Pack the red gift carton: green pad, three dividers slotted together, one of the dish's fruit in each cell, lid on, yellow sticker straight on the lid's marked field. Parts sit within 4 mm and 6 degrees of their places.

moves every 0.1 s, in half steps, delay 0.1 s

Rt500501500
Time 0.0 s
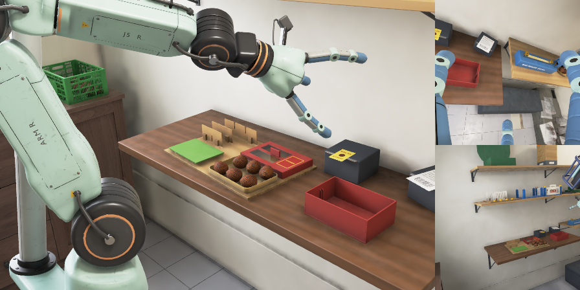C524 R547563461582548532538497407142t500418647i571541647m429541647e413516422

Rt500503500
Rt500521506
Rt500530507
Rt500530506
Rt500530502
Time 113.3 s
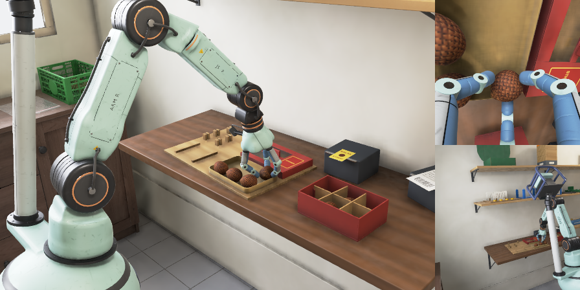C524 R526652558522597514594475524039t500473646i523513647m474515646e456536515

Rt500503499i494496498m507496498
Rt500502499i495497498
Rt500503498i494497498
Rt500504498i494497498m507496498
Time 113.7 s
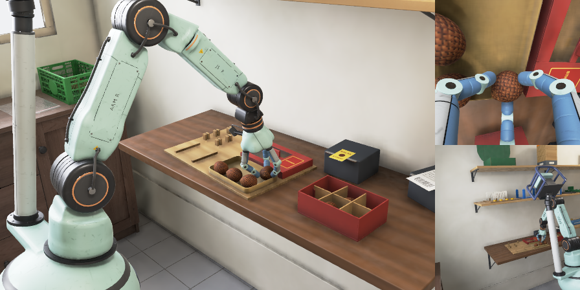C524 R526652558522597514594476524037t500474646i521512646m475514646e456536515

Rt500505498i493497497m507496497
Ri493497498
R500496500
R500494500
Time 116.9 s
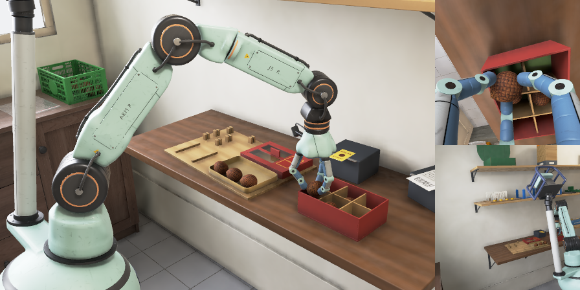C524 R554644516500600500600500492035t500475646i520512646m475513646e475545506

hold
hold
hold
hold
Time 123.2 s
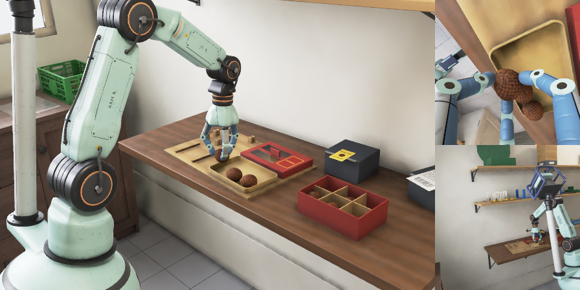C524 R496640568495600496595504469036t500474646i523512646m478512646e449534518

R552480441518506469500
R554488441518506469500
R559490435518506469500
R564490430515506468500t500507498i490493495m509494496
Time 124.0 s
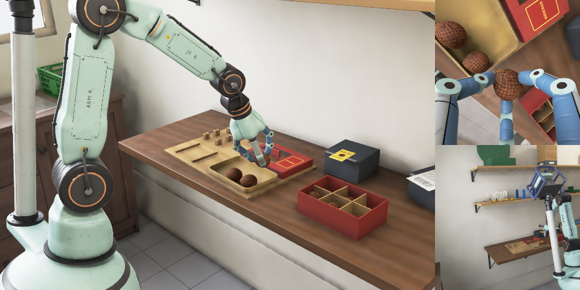C524 R524634541534592517587476458036t500473646i523512646m477511646e437526503

R575494426496510493500
R575494426495510495500
R575496426494508499500
R575496426493508506500
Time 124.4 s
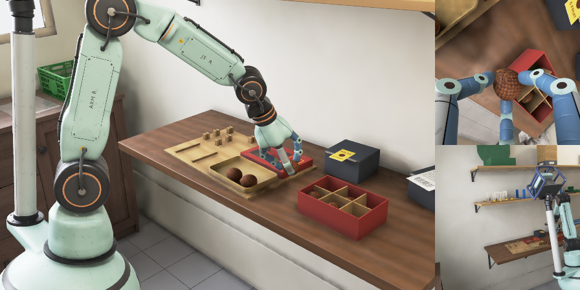C524 R543633522539591512583471452036t500473646i523511646m477511646e446529503

R577498425493510514500
R577498425492510520500
R574500430494508526500
R574500430495508532500
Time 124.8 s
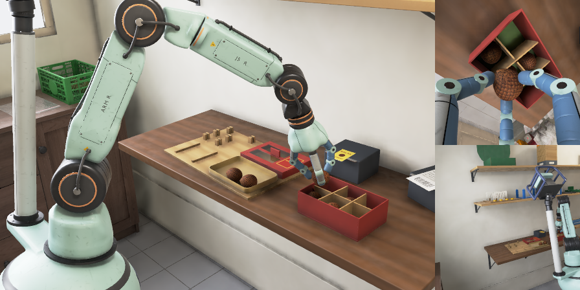C524 R559632506526597505583481448036t500473646i523511646m477511646e464536501

R575502432493508534500
R569506435493506532500
R547518454497504523500
R527530475499504513500
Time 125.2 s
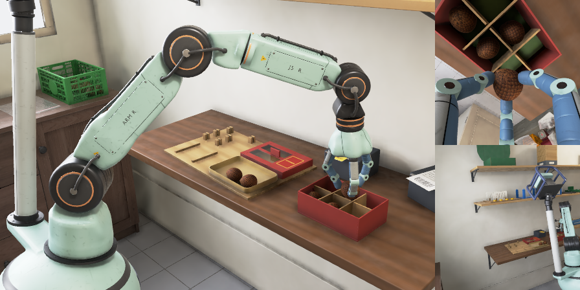C524 R571633494504600500583497444036t500473646i523511646m477511646e482549497

R512520491499502504500
R504506499i491493496
R500500500
hold
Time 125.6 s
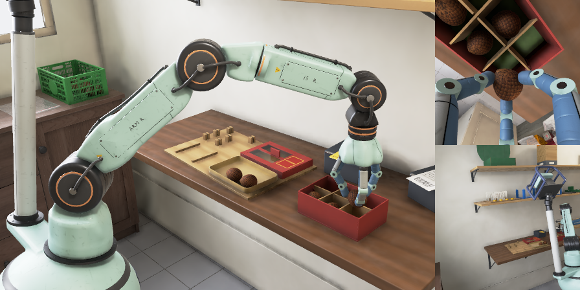C524 R574637492500600500582500443036t500473646i523511646m477511646e489556495

R500504500
R498520500
R498536500
R500536500
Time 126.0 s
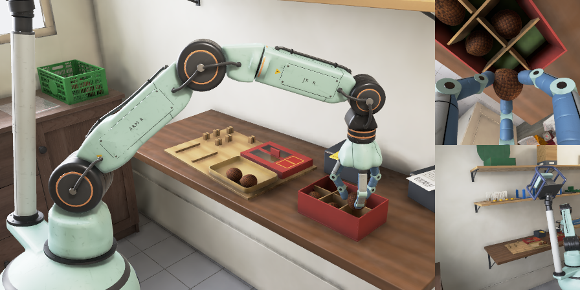C524 R574641492500600500582500443036t500473646i523511646m477511646e489557495

R500526500
hold
R500502500
hold
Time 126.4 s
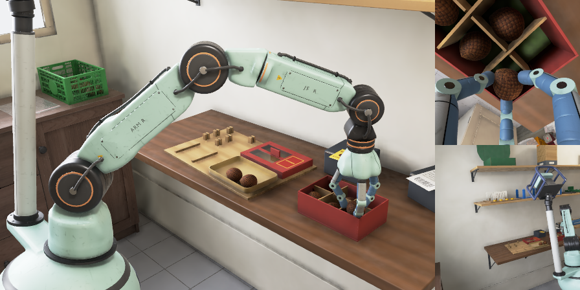C524 R574645492500600500582500443036t500473646i523511646m477511646e490558495

hold
R500498500t500504498i495497498m504497498
R500490500t500501500i499500500m501500500
R500468500t500498500i502501500m498501500
R497448503500502498500t500496500i504502500m497502500
R478448521503506487500t500489500i509506500m490506500
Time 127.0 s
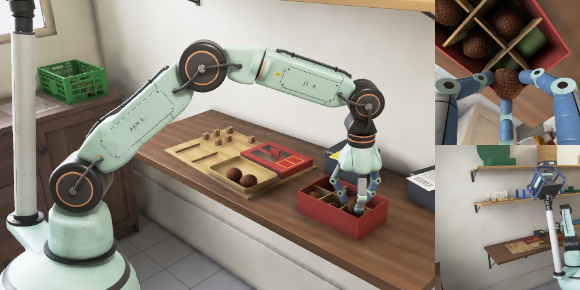C524 R574640492501600500582499443039t500472646i525512646m476512646e489557495

R458460540505508476500t500486500i513509500m487509500
R444476552507510470500i510508500
R439490555509512469500i506505500m494505500
R434496560509514469500
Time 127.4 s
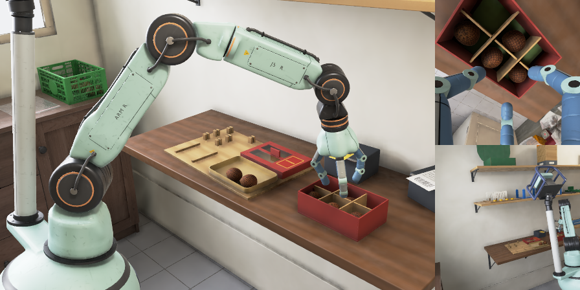C524 R563633502522597505576486436068t500458646i536520646m464520646e468539500

R429498567510516471500
R424498573511516477500
R423500575513516487500
R423502577516514496500
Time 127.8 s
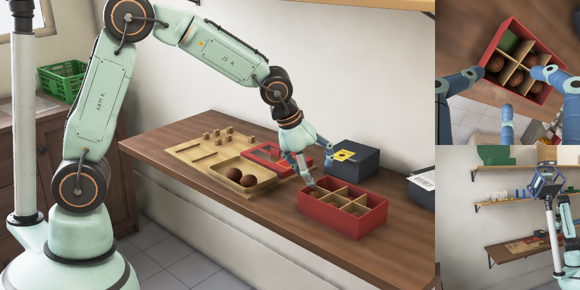C524 R547632518540591509565479427069t500457646i537521646m463521646e449530503

R423502577515514503500
R427502574512514508500
R425502578509516514500
R427504578502516520500
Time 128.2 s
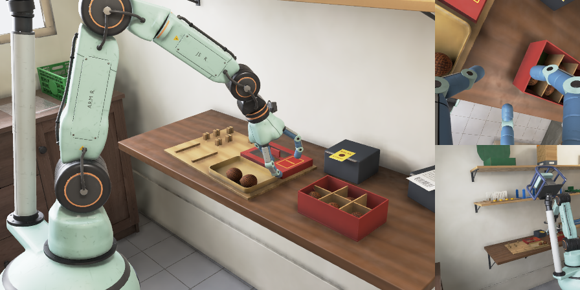C524 R533632532538592513557487419069t500457646i537521646m463521646e440527503

R431504575495518524500
R439504567488518527500
R448506559484516530500
R453506554482514531500
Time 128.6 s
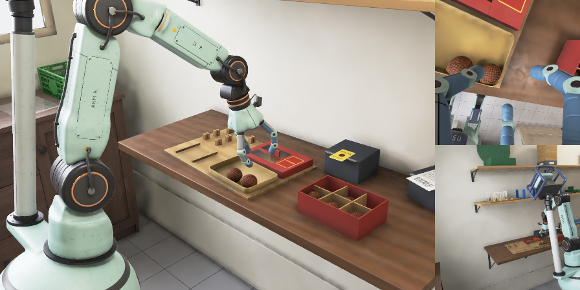C524 R516633548520598501547491412069t500457646i537521646m463521646e441528507

R458508549482514529500
R458518549480514529500
R459528544482514529500
R473540527488510519500
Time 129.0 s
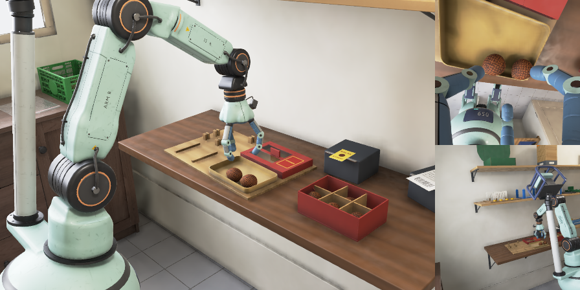C524 R506637558499599485539487409069t500457646i537521646m463521646e450534516

R488546509496504509500
R496530499
R500512498
R500500500500500500500
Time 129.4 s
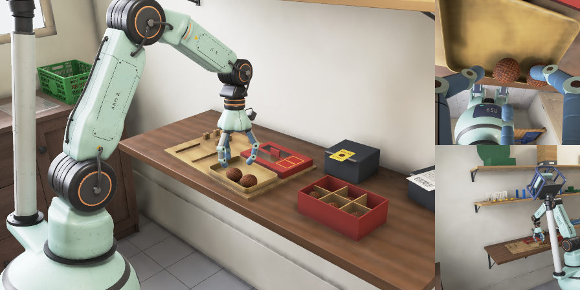C524 R504643559495598483538487409069t500457646i537521646m463521646e453536520

hold
hold
R500522498t500505500i496498500m504498500
R499544496
R499544496i496498500
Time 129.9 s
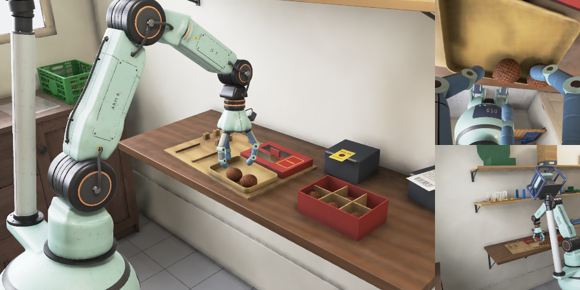C524 R504645559495598483538486409068t500458646i537521646m464521646e453537520

R499532496t500505500i496498500m504498500
R499518496t500505500i496498500m504498500
Ri496498500m504498500
Rt500505500i496498500m504498500
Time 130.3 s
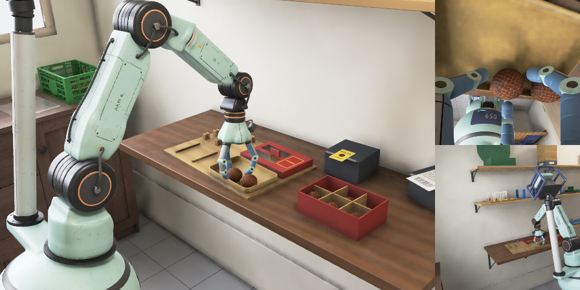C524 R504652558495598483538486409056t500464646i532518646m468518646e456538522

Rt500505500i496498500m504498500
Ri496498500m504498500
Rt500505500i496498500m504498500
Rt500505500i496498500m504498500
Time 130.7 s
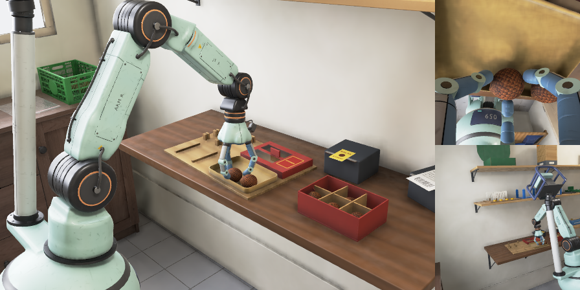C524 R504652558495598483538487409046t500470646i527516646m473516646e456538522

Ri496498500m503498500
Rt500499500i501500500m503498500
Rm503498500
Rm504498500
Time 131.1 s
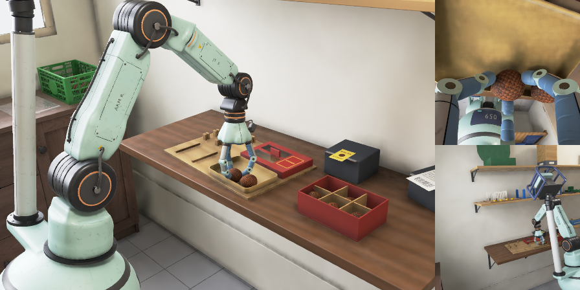C524 R504652558495598483538487409039t500473647i525515647m477514646e456538522

Rm504498500
Rt500501500i499499500m500499500
Rt500505498i495497498m504498498
Rt500508498i490494497m508495497
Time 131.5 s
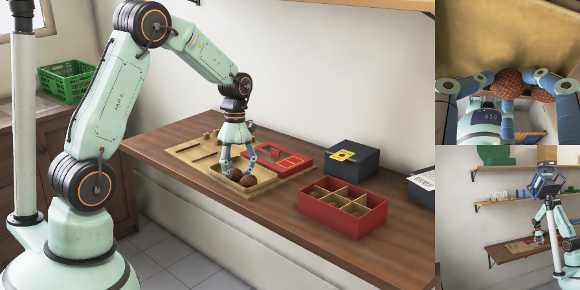C524 R504652558495598483538486409040t500471647i527515647m479512647e456538522

Rt500506498i492495497m507496497
Rt500506498i491495497m507496497
Rt500506498m507496497
hold
Rm508496497
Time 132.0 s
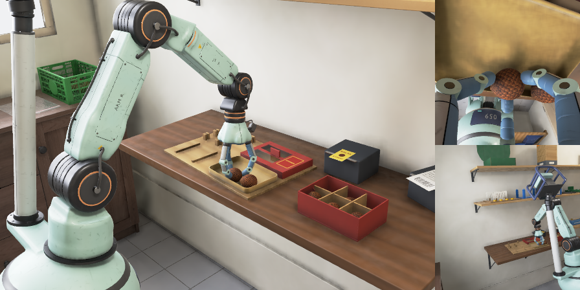C524 R504652558495598483538487409036t500474646i524514646m480511646e456538522

Rt500507498
hold
R500498500i491495497
R500494500m508495496
R500488500
R500484500t500507497m509495496
R500480500i490494496
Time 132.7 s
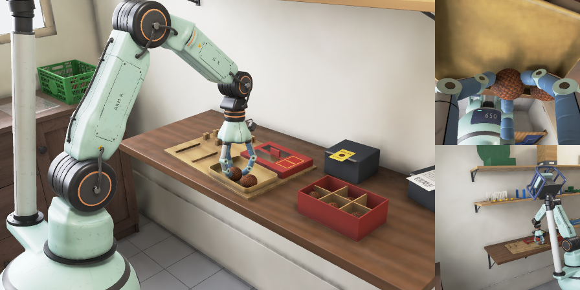C524 R504651558495598483538486409035t500474646i524514646m480511646e455538521

R500472500
R505458497502500498500
R512446491506500492500
R527454475513498485500
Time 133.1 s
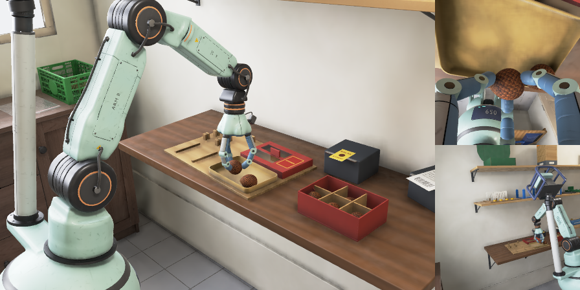C524 R505645558496599484538487409035t500474646i524514646m480511646e453536519

R545468463519496475500
R554480457522496470500
R557488454522496468500
R562490449522496468500
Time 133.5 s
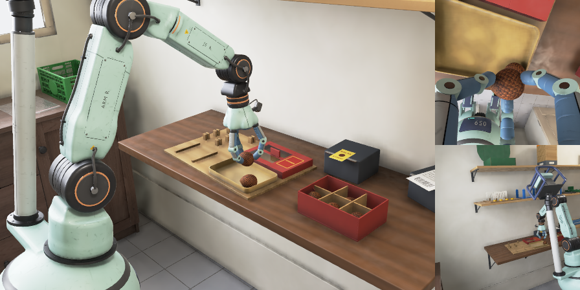C524 R515637550515599500539494408035t500474646i524514646m480511646e444529508

R570490445520496469500
R578490439514496472500
R588492435509498475500
R589494433502500483500
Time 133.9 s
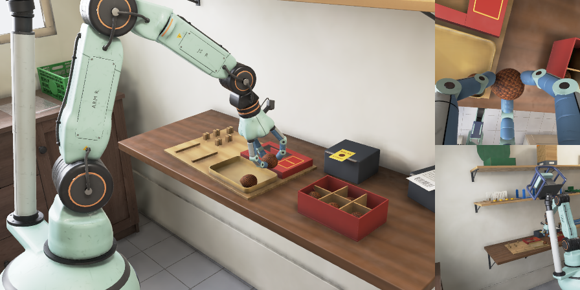C524 R532635539534593513541498409035t500474646i524514646m480511646e443528505

R592492434497500488500
R592494436493500495500
R592496436492500500500
R590496437492500508500
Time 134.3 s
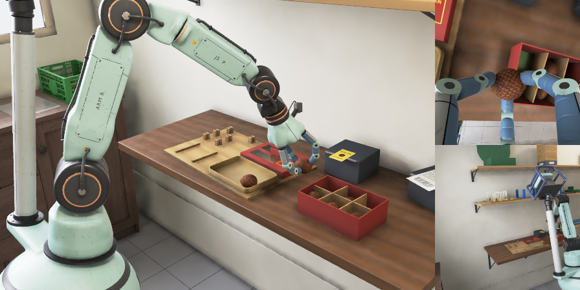C524 R549633526540591512541494409035t500474646i524514646m480511646e452531505

R588496437492500518500
R587498441492500526500
R586500444491500533500
R579500449491500535500
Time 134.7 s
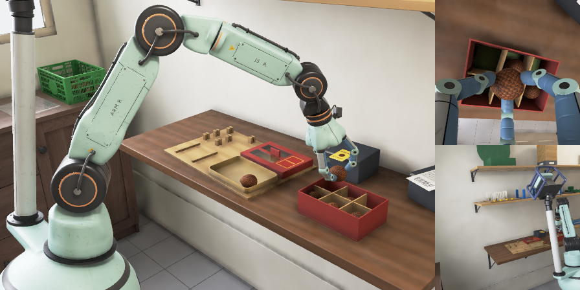C524 R571633512525597506542495409035t500474646i524514646m480511646e477546502

R571500453491500535500
R553512463494500526500
R534528478496500517500
R516524490
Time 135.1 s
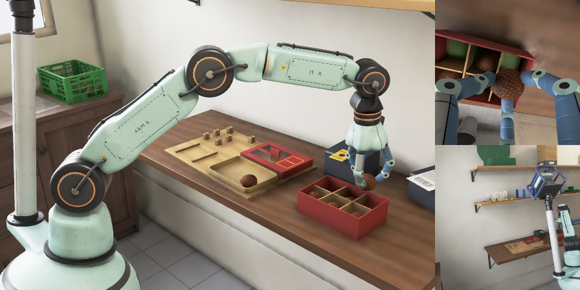C524 R583634503504600501543499410035t500474646i524514646m480511646e494564499

R505510497
R500500500
hold
hold
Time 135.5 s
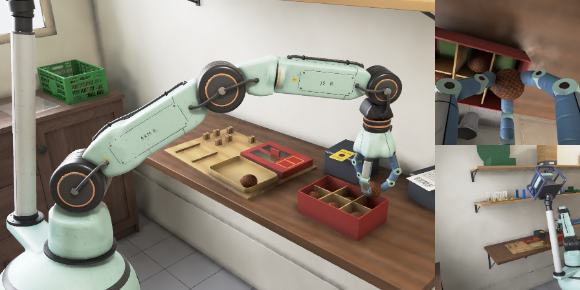C524 R585637501500600500543499410035t500474646i524514646m480511646e498570498

hold
R498522500
R498542500
R498540500500500502500
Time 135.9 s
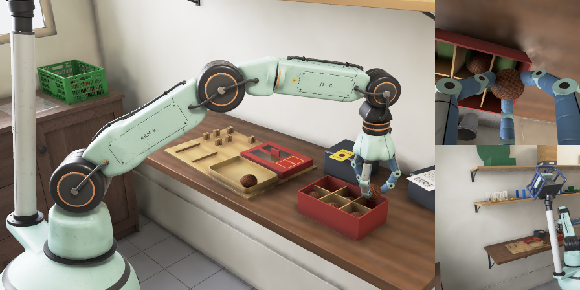C524 R584640501501600500543499410035t500474646i524514646m480511646e498569498

R500526500
R500512500
hold
hold
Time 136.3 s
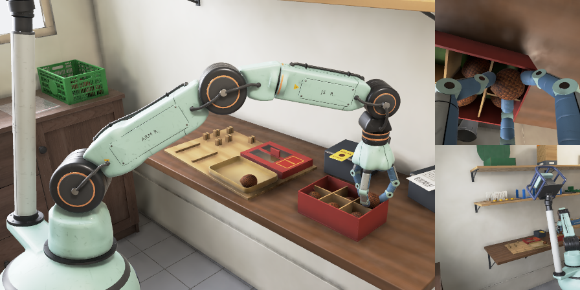C524 R584645502500600500543500410035t500474646i524514646m480511646e499571498

hold
R500498500t500504499i495497498m504498498
R500492500t500499500i499500500m501500500
R500468500t500498500i502501500m498501500
R497446503501500496500t500496500i504502500m497502500
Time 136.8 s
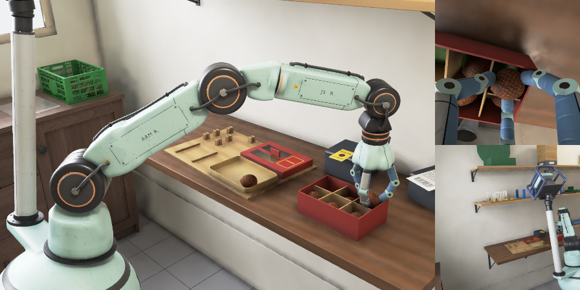C524 R584644502500600500543500410037t500473646i525515646m479512646e498570498

R477448515503498485500t500489500i509505500m488507500
R455462529503494475500t500486500i511506500m484509500
R441476538503492467500
R437488539504490464500t500494500i505503500m492505500
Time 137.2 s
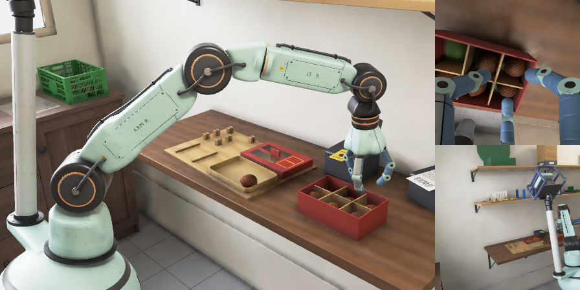C524 R580635505510599502545497411055t500463646i532518646m471517646e488556500

R428496545504490464500
R417498552505490466500m499501501
R410500557504488474500
R409502560503486485500
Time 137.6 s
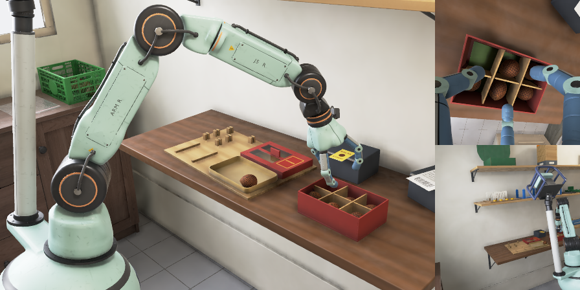C524 R565632515537593507549487414069t500458646i537521646m463522646e464537504

R405502562501486496500
R406502564499486504500
R412504565495486515500
R414506565489488525500
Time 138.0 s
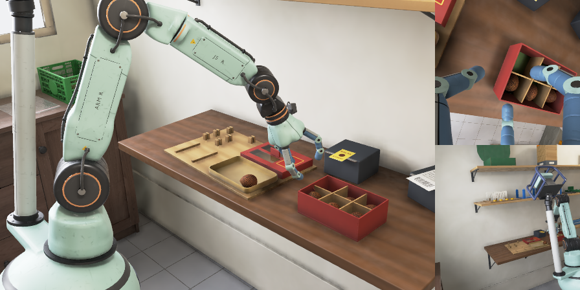C524 R545632528541590512557485419069t500458646i537521646m463522647e447530505

R423504558484490530500
R437504549481494533500
R446506543477496534500
R452506540477496534500
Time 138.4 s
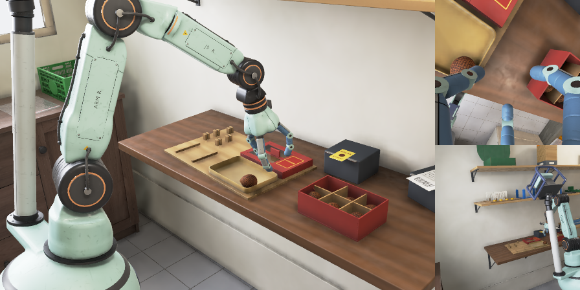C524 R526634541520598502566488426069t500458646i537521646m463522647e446530508

R453514537477496534500
R456526533478496532500
R470540521484498522500
R485546507492500512500
